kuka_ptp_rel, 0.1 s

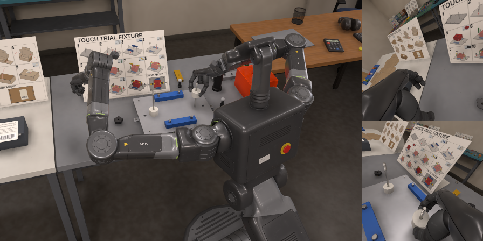R joints 112 43 -95 126 68 -55 86, 442 -18 110, -11 40 -91, 97 26 0, 34, tips 15 19 124, 24 68 125, 6 69 125, -10 44 56, -22 42 51. L joints 105 70 -66 97 66 -95 47, 523 450 212, 0 0 -100, -89 -45 0, 61, tips 15 -9 125, 24 -85 125, 6 -84 126, -10 -41 66, -22 -40 59. Torso joints 187. Base. Camera -594 756 1084, 62 -42 -67, -53 -85 4

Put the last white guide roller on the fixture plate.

R: PTP_REL {A1 -1.51, A2 -0.05, A3 -0.74, A4 0.12, A5 -2.38, A6 0.56, A7 0.78}
R: GRIP(19.8)
L: GRIP(60.2)
